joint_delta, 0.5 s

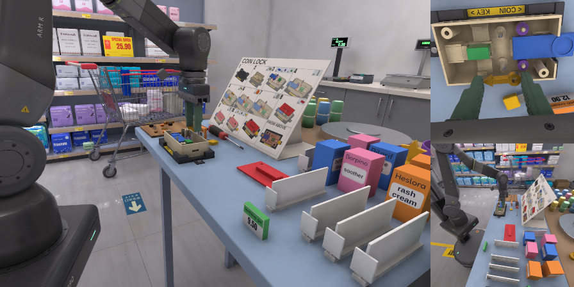R joints -45 25 92 0 62 23, 413 263 75, 0 0 -100, -37 93 0, 44. Torso joints 378. Base. Camera 370 -440 266, 14 93 -33, 99 -14 3

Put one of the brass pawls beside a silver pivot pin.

R514497518500485502490 B500500500
